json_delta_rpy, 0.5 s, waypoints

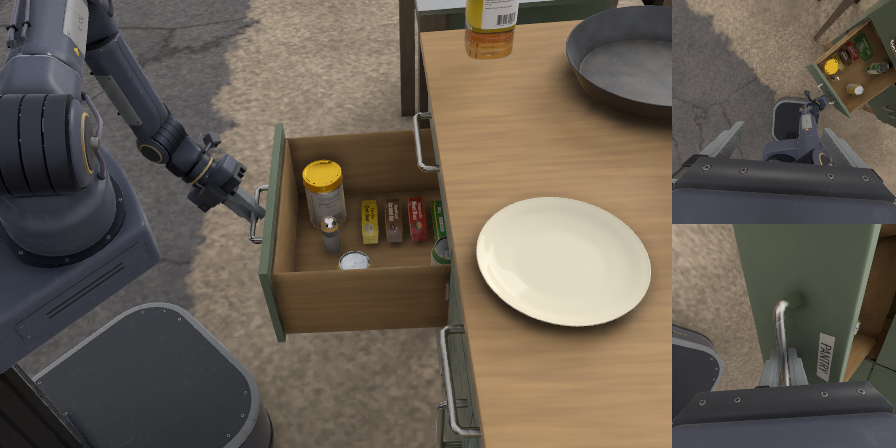R 372 -92 625, 33 -58 -75, 54 -54 65, 12. L 401 159 1176, 0 0 -100, 0 -100 0, 110. Camera -53 -856 1486, 43 53 -73, 71 -70 -9

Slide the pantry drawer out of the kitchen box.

{"right": {"position": {"x": -36.4, "y": 38.4, "z": -0.5}, "rotation": {"roll": 0.6, "pitch": 0.4, "yaw": -0.4}, "grip": 0.00}, "left": {"position": {"x": 0.3, "y": -0.4, "z": -0.3}, "rotation": {"roll": 0.1, "pitch": -0.1, "yaw": 0.0}}}
